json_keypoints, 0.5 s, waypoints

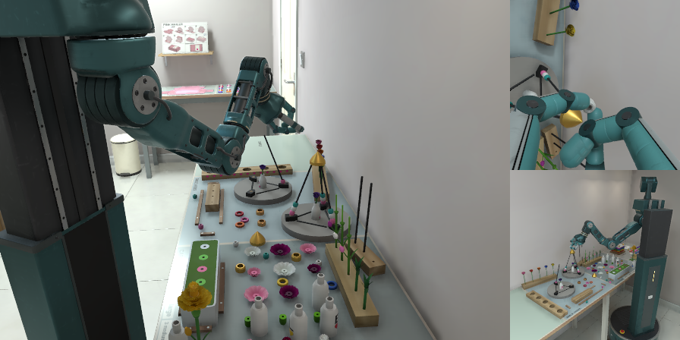R 190 609 306, 58 55 -60, 76 -9 65, 17, tips 0 -16 147, -18 -11 99, -12 7 153. Base. Camera 541 -500 620, -38 85 -36, 92 40 -3
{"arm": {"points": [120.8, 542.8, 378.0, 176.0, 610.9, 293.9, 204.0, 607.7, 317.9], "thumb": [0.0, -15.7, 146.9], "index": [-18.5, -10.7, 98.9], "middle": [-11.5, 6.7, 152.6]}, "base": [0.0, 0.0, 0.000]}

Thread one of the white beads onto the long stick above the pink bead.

{"arm": {"points": [20.3, 494.2, 372.1, 79.2, 548.7, 282.3, 96.7, 537.3, 289.5], "thumb": [0.0, -2.9, 139.1], "index": [-18.6, -10.3, 98.9], "middle": [2.7, -1.8, 144.0]}, "base": [-0.1, 0.0, -0.001]}
